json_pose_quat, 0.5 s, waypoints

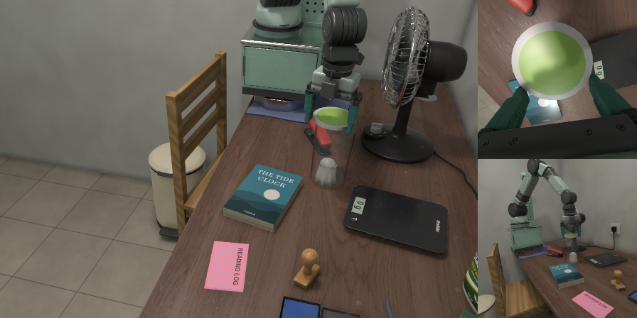R 452 177 186, 0 0 -100, 29 96 0, 93. Camera 1345 178 669, -80 -20 -57, -25 97 1
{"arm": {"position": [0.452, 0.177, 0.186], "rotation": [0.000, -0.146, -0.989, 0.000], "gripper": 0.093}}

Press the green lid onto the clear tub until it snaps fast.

{"arm": {"position": [0.455, 0.184, 0.169], "rotation": [-0.001, -0.146, -0.989, -0.002], "gripper": 0.094}}
